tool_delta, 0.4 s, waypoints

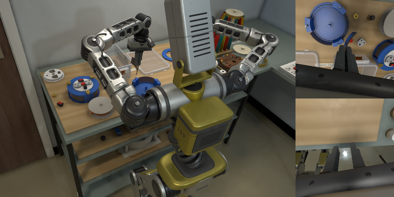R 332 719 1148, 1 100 0, 77 -1 64, 26. L 0 692 1041, -6 99 -10, -93 -9 -37, 3. Base. Camera 1705, 5 66 75, 100 -7 0

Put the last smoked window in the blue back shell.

R500500500 L549439499494510567501
